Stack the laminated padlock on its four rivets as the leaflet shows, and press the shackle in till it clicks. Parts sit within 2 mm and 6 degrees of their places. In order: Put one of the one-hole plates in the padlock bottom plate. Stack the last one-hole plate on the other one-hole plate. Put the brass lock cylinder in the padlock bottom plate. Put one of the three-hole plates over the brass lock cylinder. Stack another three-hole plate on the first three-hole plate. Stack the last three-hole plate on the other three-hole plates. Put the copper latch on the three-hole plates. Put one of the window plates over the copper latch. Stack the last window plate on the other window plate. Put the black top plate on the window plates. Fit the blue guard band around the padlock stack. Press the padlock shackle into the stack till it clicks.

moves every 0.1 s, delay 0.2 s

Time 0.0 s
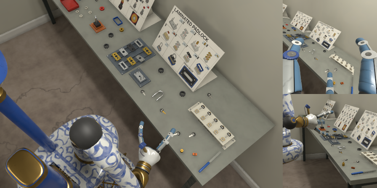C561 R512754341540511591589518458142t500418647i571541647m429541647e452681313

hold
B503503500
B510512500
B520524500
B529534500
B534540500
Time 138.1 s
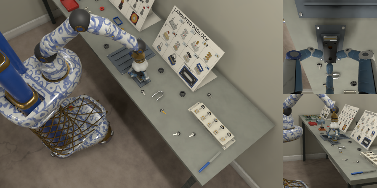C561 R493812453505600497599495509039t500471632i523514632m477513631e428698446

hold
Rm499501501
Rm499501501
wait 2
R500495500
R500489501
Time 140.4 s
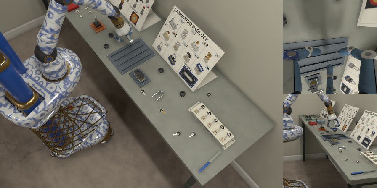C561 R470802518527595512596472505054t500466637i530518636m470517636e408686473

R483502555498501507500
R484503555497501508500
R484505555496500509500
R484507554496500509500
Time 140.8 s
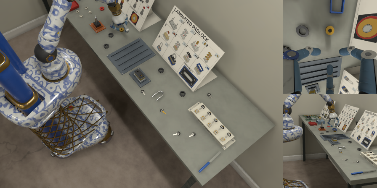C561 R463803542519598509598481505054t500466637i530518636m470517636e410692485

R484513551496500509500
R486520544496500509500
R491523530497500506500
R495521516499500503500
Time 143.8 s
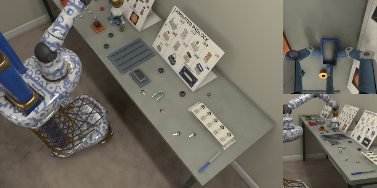C561 R452821570500600500600500506043t500469634i525514632m476514631e418719509

R501495500
R503488498501500499500t500503499
R510476493502500497500
R520466487503500494500
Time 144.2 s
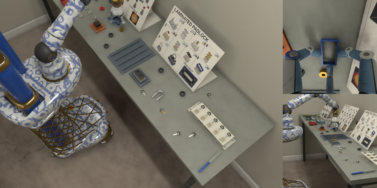C561 R453819570500600500600500506042t500469633i525515632m476514632e417719509

R534462478505500490500
R545465469506500487500e499469468
R549475465507499486500
R548486464507499486500
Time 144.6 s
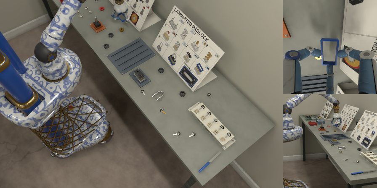C561 R467803561514599508599485505042t500469633i525515632m476514632e416705498

R545492463506500487500
R542495461506500488500
R538496460505499490500
R535497458504499492500
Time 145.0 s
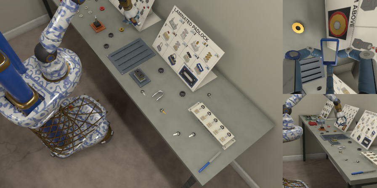C561 R485799547531594516595468503042t500469633i525515632m476514632e417700490

R529498457503500494500
R525498456502500495500
R519499454
R515500452500500500500
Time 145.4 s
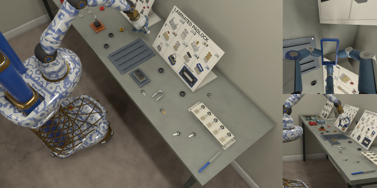C561 R500798529541589522591458502042t500469633i525515632m476514632e420697479

R509500451499499503500
R505501449498499505500
R500502448496500508500
R495503447495500510500t500502499i497496498
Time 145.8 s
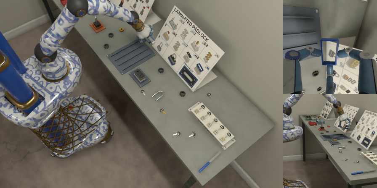C561 R506798508540589521591459503042t500469633i525515632m476514632e424695466

R491504445494500511500e502501470
R487505443494500513500e502502472
R484506442493499514500
R483506442492499515500
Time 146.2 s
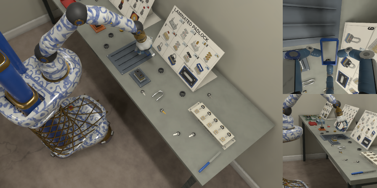C561 R503800484527595514596472506042t500468633i525514632m477514632e425695452

R482505445492500515500
R484505453493500514500
R489504469495500510500
R494503483497500505500
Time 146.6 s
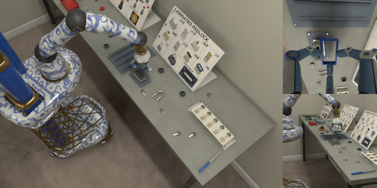C561 R496802460507600504599493509042t500468633i525514632m477514632e425696444

R497504493498500502500
R499505498
hold
R500501501
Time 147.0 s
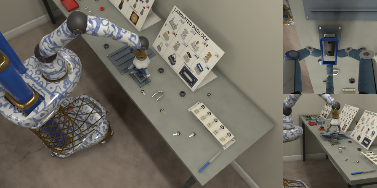C561 R493804453500600500600500509042t500468633i525514632m477514632e427697442

hold
R500501500
hold
hold
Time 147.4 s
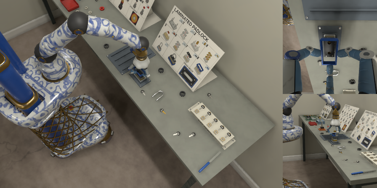C561 R493805453500600500600500509042t500468633i525514632m477514632e427698442

R500499500
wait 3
R500501500500500501500
R500503500500500503500
R502506499499500505500
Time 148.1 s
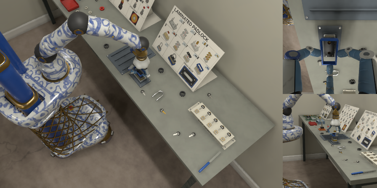C561 R493805453500600500600500509042t500468633i525514632m477514632e427698442

R502508499498500507500
R502508500499500507500i496497498m502498498
R501507500499500505500
R500505500
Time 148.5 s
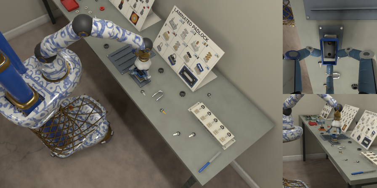C561 R493808453491600499599509509042t500468633i525514632m477514632e431701442

R499503500
R498502500
R497501500
R497500501501499497500
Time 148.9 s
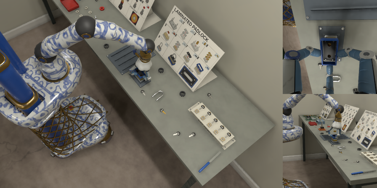C561 R493810453488599498599512509042t500468633i525514632m477513631e434704443

R498501500501499494500
R498501499501500492500
R498501500501500492500
R499502500501500494500
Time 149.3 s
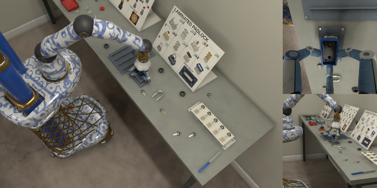C561 R493810453494600499599506510042t500468633i525514632m476513631e432702442

R499503500
R500505500
R500508500i496496498m502498500
R500510500
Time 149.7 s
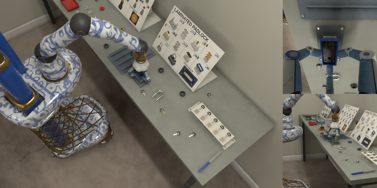C561 R493811453501600500600499510042t500468633i525514632m476513631e429700442

R500511500
R500511500
R500510500
R500506499
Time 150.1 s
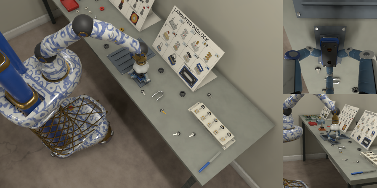C561 R493816453501600500600499510042t500468633i525514632m476513631e431702442

R500502499
hold
R500500500
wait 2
Rt500502500i498498499m501499500
Rt500501500i499500500m501500500
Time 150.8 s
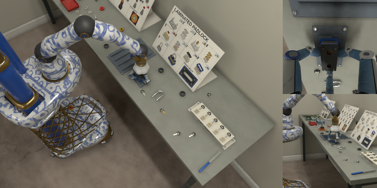C561 R493818453501600500600499510042t500468633i525514632m476513631e432703442

Rt500499500i501501500m499500500
Rt500498502i502501500m498501500
Rt500497504m498501500
Rm498501500
Rt500501499i503502502m497502502
Rt500501497
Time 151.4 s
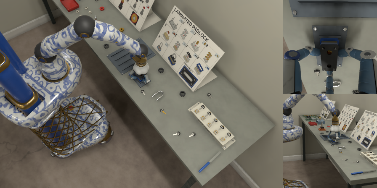C561 R493818453501600500600499510047t500465636i526515632m474514632e432703442

Rt500501498i502501502m498502502
hold
Rt500499501i500500501m499501501
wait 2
R500495500
R500489500e495495496
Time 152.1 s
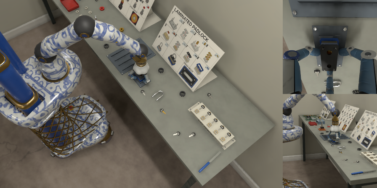C561 R493818453501600500600499510051t500466635i529516635m471517634e432703442

R500478500
R501471499t500499502i502501502m498501502
R506476495500503500500
R513485489500506500500
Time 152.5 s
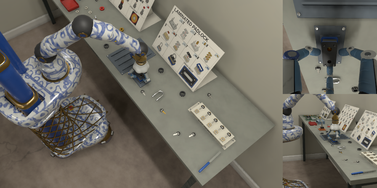C561 R493811453501600500600499510052t500466635i529516635m471517635e429699441

R524494478500510501500
R534499469500514501500
R539504464500516501500
R541508462500517500500
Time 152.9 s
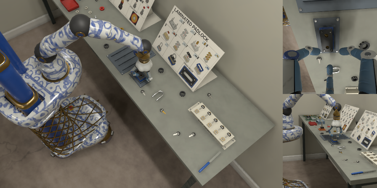C561 R499805448501600500600499501055t500465637i531517637m469518636e430701440

R537516466500516499500
R529523472499513499500
R518522483499508499500
R509517493499503499500
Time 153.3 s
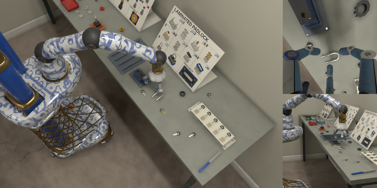C561 R516809433499600501597501477055t500465637i531517637m469518636e441717436

R503509498499501499500
hold
hold
hold
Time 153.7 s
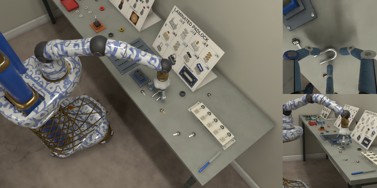C561 R521816428499600500595501470055t500465637i531517637m469518636e446726435

hold
R503503499
R505506499500501500500
R505511500
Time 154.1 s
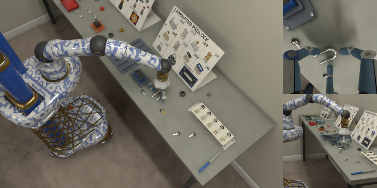C561 R521816428500600500595500470055t500465637i531517637m469518636e446726435

R502513500
R501509500
R500504500t500502498i498499497m502499497
R500503500t500504497i497499500m503498499
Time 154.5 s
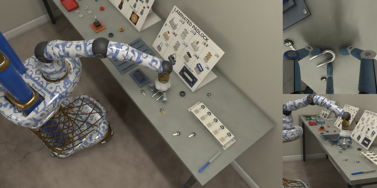C561 R523820428500600500595500469055t500465637i531517637m469518636e447730435

R500503500t500506497i494497499m506497499
R499503500t500504498
Rm503498499
Rt500503498i498499498m503497497
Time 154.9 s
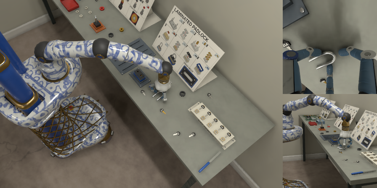C561 R523821428500600500595500469048t500468634i528516635m472516635e447730435

Rt500504498m503496497
Rt500504498i499500498m503496497
Rt500505499i498499498
hold
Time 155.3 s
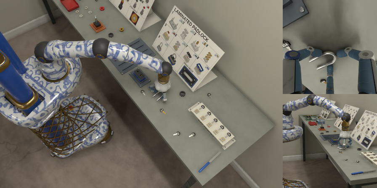C561 R523821428500600500595500469043t500470633i524514633m474516633e447730435

hold
R500496500
R500489500
R500477501
R499467502
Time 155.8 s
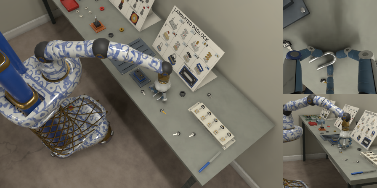C561 R523821428500600500595500469042t500471633i522513631m474517633e447730435

R496461505500501500500e490478499
R491460508
R487460511502501498500
R486461513504502495500
